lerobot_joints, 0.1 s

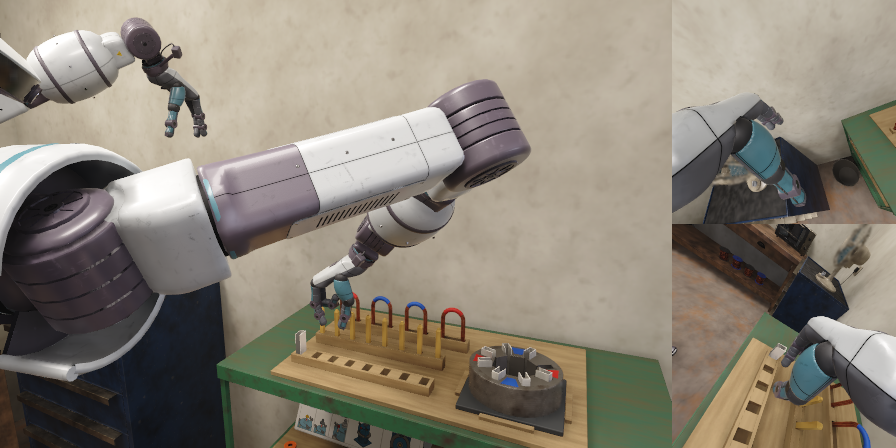R joints -48 126 40 100 142 -38 -69, 654 -269 134, -1 0 -100, 22 98 0, 17, tips 21 32 153, 23 84 155, 9 54 93. L joints 129 41 -80 88 -100 90 -134, 771 179 593, 0 0 -100, -100 0 0, 119, tips 21 14 152, 30 -130 154, 6 -130 154. Torso joints 528. Base. Camera -310 -596 582, 93 30 -20, 30 -95 -3
{"right_j1.pos": -48.0, "right_j2.pos": 126.0, "right_j3.pos": 39.9, "right_j4.pos": 99.8, "right_j5.pos": 142.0, "right_j6.pos": -38.5, "right_j7.pos": -68.7, "right_grip.pos": 14, "right_thumb_x.pos": 21.4, "right_thumb_y.pos": 31.7, "right_thumb_z.pos": 153.1, "right_index_x.pos": 22.6, "right_index_y.pos": 84.1, "right_index_z.pos": 155.1, "right_middle_x.pos": 8.7, "right_middle_y.pos": 54.1, "right_middle_z.pos": 92.6, "left_j1.pos": 129.1, "left_j2.pos": 40.5, "left_j3.pos": -80.5, "left_j4.pos": 87.7, "left_j5.pos": -100.4, "left_j6.pos": 90.2, "left_j7.pos": -133.7, "left_grip.pos": 100, "left_thumb_x.pos": 21.5, "left_thumb_y.pos": 13.6, "left_thumb_z.pos": 151.9, "left_index_x.pos": 29.9, "left_index_y.pos": -129.6, "left_index_z.pos": 153.6, "left_middle_x.pos": 5.8, "left_middle_y.pos": -130.1, "left_middle_z.pos": 154.5, "t1.pos": 528.1, "forward.pos": 0.0, "left.pos": 0.0, "turn_left.pos": 0.0}

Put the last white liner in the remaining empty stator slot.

{"right_j1.pos": -48.6, "right_j2.pos": 131.5, "right_j3.pos": 39.8, "right_j4.pos": 101.1, "right_j5.pos": 142.5, "right_j6.pos": -31.9, "right_j7.pos": -62.9, "right_grip.pos": 14, "right_thumb_x.pos": 21.3, "right_thumb_y.pos": 31.8, "right_thumb_z.pos": 153.1, "right_index_x.pos": 22.8, "right_index_y.pos": 83.1, "right_index_z.pos": 154.9, "right_middle_x.pos": 8.6, "right_middle_y.pos": 54.4, "right_middle_z.pos": 92.0, "left_j1.pos": 129.1, "left_j2.pos": 40.5, "left_j3.pos": -80.4, "left_j4.pos": 87.7, "left_j5.pos": -100.4, "left_j6.pos": 90.2, "left_j7.pos": -133.6, "left_grip.pos": 100, "left_thumb_x.pos": 21.5, "left_thumb_y.pos": 13.6, "left_thumb_z.pos": 151.9, "left_index_x.pos": 29.9, "left_index_y.pos": -129.6, "left_index_z.pos": 153.6, "left_middle_x.pos": 5.8, "left_middle_y.pos": -130.1, "left_middle_z.pos": 154.5, "t1.pos": 527.8, "forward.pos": 0.0, "left.pos": 0.0, "turn_left.pos": 0.0}
